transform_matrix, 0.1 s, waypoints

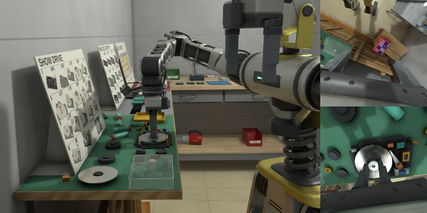R 367 -216 1045, 0 0 -100, -20 -98 0, 22. L 309 240 1284, 0 0 -100, 0 100 0, 110. Base. Camera 608 734 1348, -26 -94 -22, -96 27 -2
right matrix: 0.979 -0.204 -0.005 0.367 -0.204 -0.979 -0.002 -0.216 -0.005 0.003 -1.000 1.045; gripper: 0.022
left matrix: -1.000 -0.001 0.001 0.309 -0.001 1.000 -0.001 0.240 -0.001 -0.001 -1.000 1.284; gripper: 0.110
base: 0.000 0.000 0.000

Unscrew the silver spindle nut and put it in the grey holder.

right matrix: 0.867 0.498 -0.005 0.367 0.498 -0.867 -0.004 -0.216 -0.006 0.002 -1.000 1.046; gripper: 0.014
left matrix: -1.000 -0.001 0.001 0.310 -0.001 1.000 0.000 0.240 -0.001 0.000 -1.000 1.284
